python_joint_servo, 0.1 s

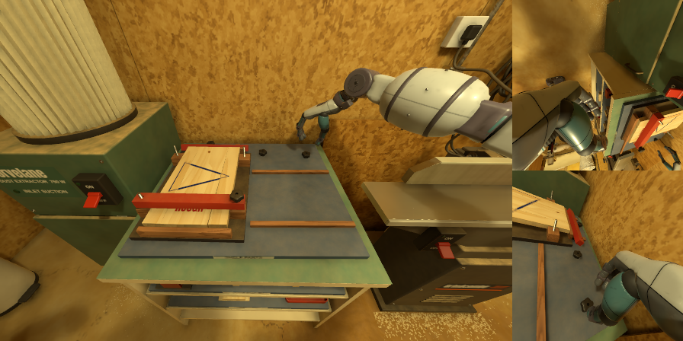R joints 124 48 -85 82 99 -58 -18, 888 -225 900, 0 0 -100, 66 75 0, 50, tips 22 23 153, 29 93 155, 6 94 154. L joints 109 140 -97 130 147 -60 83, 297 474 912, 51 -86 0, 0 0 100, 45, tips 21 -25 153, 30 -90 154, 6 -90 155. Torso joints 296. Base. Head 0 40. Camera 259 0 1254, 77 0 -64, 0 -100 0
right.servo_j([2.161, 0.838, -1.485, 1.432, 1.732, -1.012, -0.306])
right.gripper.move(0.050)
right.move_thumb(0.022, 0.023, 0.153)
right.move_index(0.029, 0.093, 0.155)
right.move_middle(0.006, 0.094, 0.154)
left.servo_j([1.896, 2.436, -1.698, 2.276, 2.564, -1.053, 1.453])
left.gripper.move(0.045)
left.move_thumb(0.021, -0.025, 0.153)
left.move_index(0.030, -0.090, 0.154)
left.move_middle(0.006, -0.090, 0.155)
torso.move(0.296)
base.move(0.000, 0.000, 0.000)
head.move(-0.001, 0.699)

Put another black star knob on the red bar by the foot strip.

right.servo_j([2.131, 0.839, -1.488, 1.431, 1.715, -0.981, -0.318])
right.move_index(0.030, 0.092, 0.155)
left.servo_j([1.897, 2.437, -1.699, 2.276, 2.565, -1.054, 1.452])
left.move_thumb(0.022, -0.025, 0.153)
left.move_index(0.030, -0.091, 0.155)
left.move_middle(0.006, -0.091, 0.154)
head.move(-0.002, 0.699)
